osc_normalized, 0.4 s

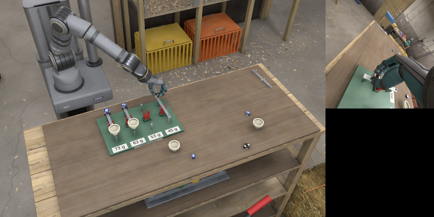R 365 354 104, 4 0 -100, 29 96 1, 15, tips 13 24 104, 20 51 105, 5 52 105. Base. Camera 1419 -42 1160, -65 26 -72, 38 93 -1

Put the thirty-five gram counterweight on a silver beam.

[-0.002, 0.008, -0.059, 0.000, 0.000, 0.000, 0.98, 0.000, 0.000, 0.000, 0.000, 0.000, 0.000, 0.000, 0.000, 0.000, 0.000, 0.000, 0.000]
